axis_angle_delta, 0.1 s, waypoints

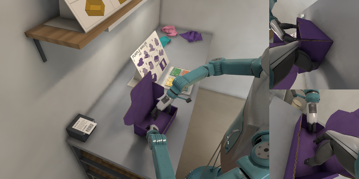R 486 -30 844, 3 0 -100, 54 84 2, 75, tips 15 6 124, 21 95 127, 4 96 125. L 519 117 807, 60 4 -80, -5 100 1, 4, tips 12 -36 122, 20 -53 123, 4 -55 123. Base. Camera 279 606 1667, 38 -62 -68, -86 -50 -2

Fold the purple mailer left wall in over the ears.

right position: 1.1 0.0 2.5; rotation: -0.10 -0.18 0.98 6.2; gripper: 7.1; thumb: 0.0 0.4 0.0; index: 0.0 0.8 -0.2; middle: 0.0 -0.7 0.0
left position: 0.0 0.4 -1.4; rotation: 0.48 0.82 0.32 1.2; gripper: 0.0; thumb: 0.5 -1.6 -0.6; index: 0.0 0.9 -0.4; middle: 0.0 0.6 -0.2
base: 0.0 0.0 0.0
